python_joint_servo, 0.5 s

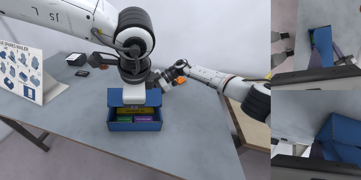R joints 78 20 -91 47 -38 69 -89, 580 -7 870, -12 81 -57, -99 -15 0, 0. L joints 130 11 -112 108 -70 68 -2, 413 3 986, 26 0 -97, 97 0 26, 0. Torso joints 315. Base. Head 0 42. Camera 153 0 1291, 74 0 -67, 0 -100 0
right.servo_j([1.366, 0.357, -1.590, 0.817, -0.662, 1.199, -1.557])
right.gripper.move(0.000)
left.servo_j([2.270, 0.188, -1.957, 1.876, -1.222, 1.184, -0.039])
left.gripper.move(0.000)
torso.move(0.315)
base.move(0.000, 0.000, 0.000)
head.move(-0.002, 0.733)

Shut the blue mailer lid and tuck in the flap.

right.servo_j([1.365, 0.354, -1.591, 0.815, -0.662, 1.203, -1.559])
left.servo_j([2.277, 0.197, -1.936, 1.861, -1.207, 1.212, -0.056])
